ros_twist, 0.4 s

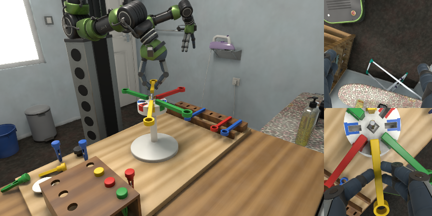R 369 -307 229, -1 -15 -99, -93 -35 7, 6, tips 0 -12 144, 12 11 146, -12 11 146. L 329 382 260, 0 0 -100, 17 99 0, 126, tips 0 75 145, 12 -74 147, -12 -74 147. Base. Camera 655 -944 449, -34 85 -41, 93 36 -3

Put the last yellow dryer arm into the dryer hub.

right_twist: {linear: {x: 0.002, y: -0.003, z: -0.025}, angular: {x: 0.05, y: 0.01, z: 0.00}}
right_gripper: {position: 0.000}
right_thumb: {thumb_x: 0.000, thumb_y: 0.000, thumb_z: 0.000}
right_index: {index_x: 0.000, index_y: 0.000, index_z: 0.000}
right_middle: {middle_x: 0.000, middle_y: 0.000, middle_z: 0.000}
left_twist: {linear: {x: 0.000, y: 0.000, z: 0.000}, angular: {x: 0.00, y: 0.00, z: 0.00}}
left_gripper: {position: 0.126}
left_thumb: {thumb_x: 0.000, thumb_y: 0.000, thumb_z: 0.000}
left_index: {index_x: 0.000, index_y: 0.000, index_z: 0.000}
left_middle: {middle_x: 0.000, middle_y: 0.000, middle_z: 0.000}
cmd_vel: {linear: {x: 0.000, y: 0.000}, angular: {z: 0.000}}
